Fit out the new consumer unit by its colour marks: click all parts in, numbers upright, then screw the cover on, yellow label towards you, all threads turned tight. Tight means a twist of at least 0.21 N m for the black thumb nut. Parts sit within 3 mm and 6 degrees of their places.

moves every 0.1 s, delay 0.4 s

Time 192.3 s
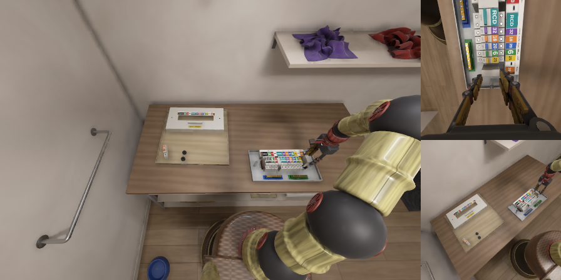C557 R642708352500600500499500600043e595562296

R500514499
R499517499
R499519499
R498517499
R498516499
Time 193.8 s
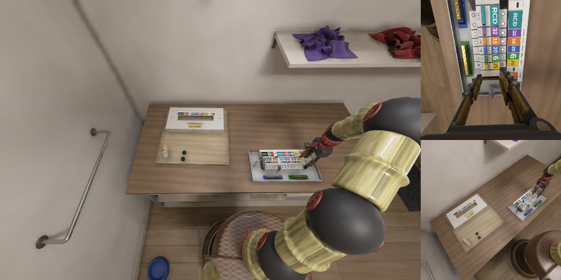C557 R639716351501600500499500600043e595565298

hold
hold
hold
hold
R499500499
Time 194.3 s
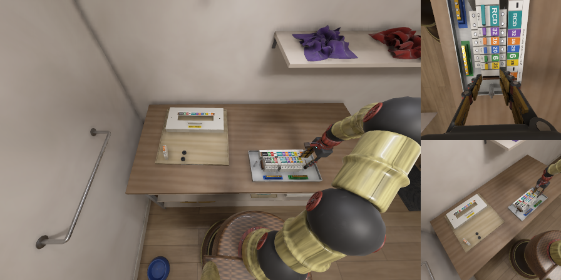C557 R639715352501600500499500600048e595565298

hold
hold
hold
hold
R492489500500497500500
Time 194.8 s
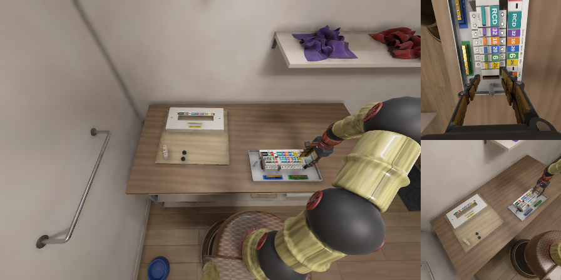C557 R640715352500600499499501600055e595565298

R483480501500493500500
R468475503500486500500
R453479503500480500500
R442486505500474500500
R436494505500470500500
R433499505500469501500
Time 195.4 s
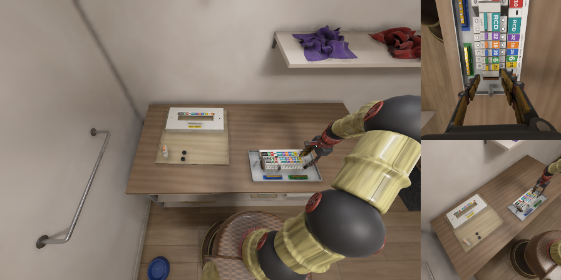C557 R636711352500600500494500600055e592562297

R433500506500469501500
R433499506500469501500
R433499506500468501500
R432499505500468501500
R432499506500469501500
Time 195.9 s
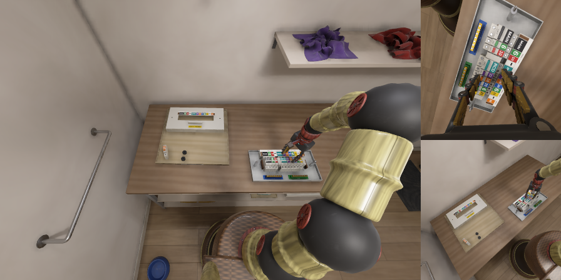C557 R609706355501600500451501587055e577554295

R433500506499469501500
R433499507500469502500
R433499507500468502500
R433499506500468502500
R434499506500469501500
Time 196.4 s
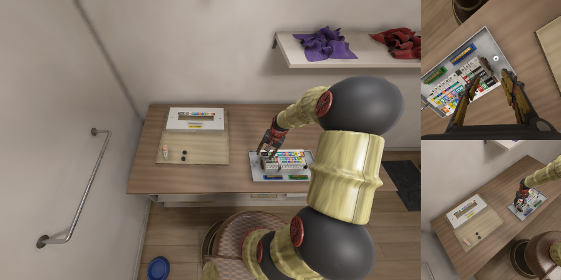C557 R575705359502600500412501548055e560552296

R434499507500469501500
R434499507500469502500
R434499507500469502500
R434499506500469502500
R433499506500468502500
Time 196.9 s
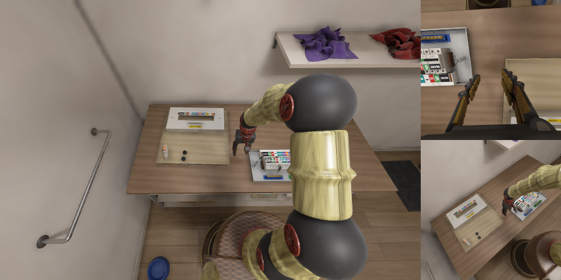C557 R540706362502600500400502494055e544552298

R433500506500468501500
R434500507500468501500
R434501506500469501500
R434501507500469502500
R434501507500469502500
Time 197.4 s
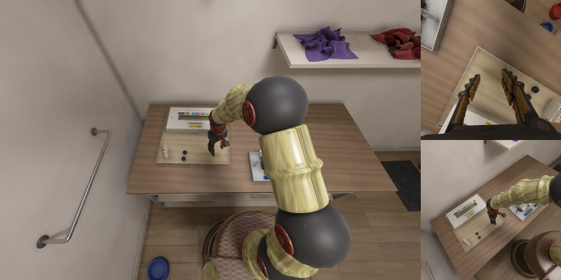C557 R503706366501600500422501438055e525557301

R434501507500469502500
R433501506500469501500
R435501506500469501500
R440500505500471501500
R449499505500475502500
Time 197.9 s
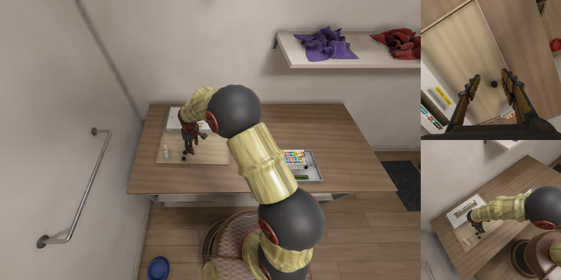C557 R473707369501600500462500408055e511563304

R464499503501482502500
R478498502501489501500
R491498500
R498498500500499501500
R501498499
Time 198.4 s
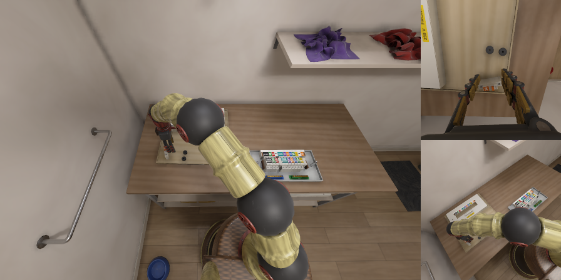C557 R439708372501600499516499401055e494576306

hold
hold
hold
R502498499
R503498498
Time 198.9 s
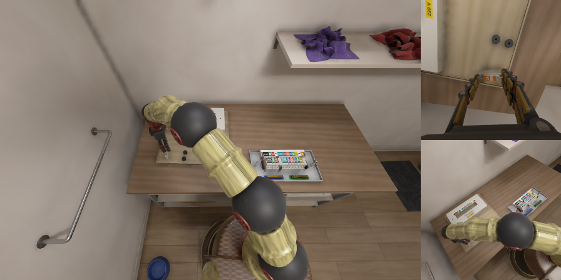C557 R435708373500600500523500403055e492577307

hold
hold
hold
R501502499
R501507499
R501513499
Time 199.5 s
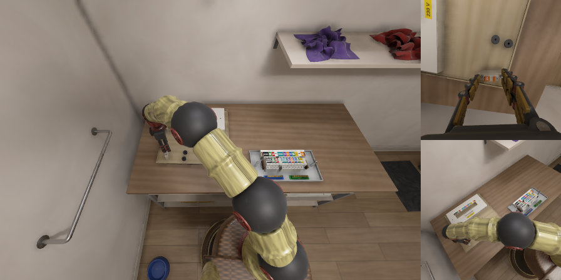C557 R435708373500600500522500403055e492577307

R501516498
R502515497
R501510498
R501504499
Re495502505
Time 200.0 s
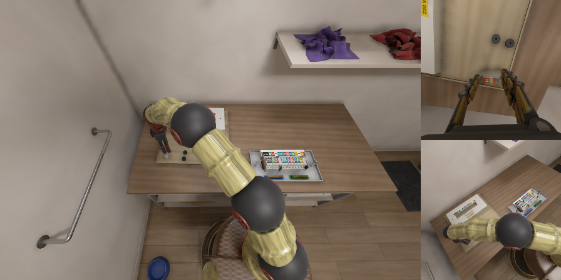C557 R435712373500600500522500403055e492579307

hold
hold
R501498499500500501478
hold
hold
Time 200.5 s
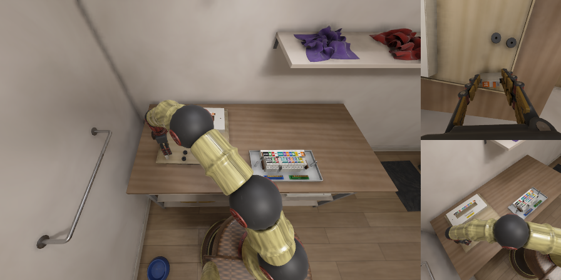C557 R436717372500600500522500403055e490581309

hold
hold
hold
hold
hold
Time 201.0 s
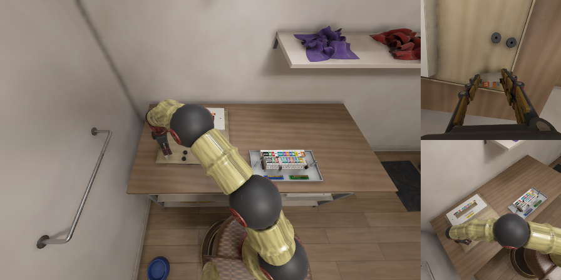C557 R436717372499600500522500403054e491581309

hold
hold
hold
hold
R508489498
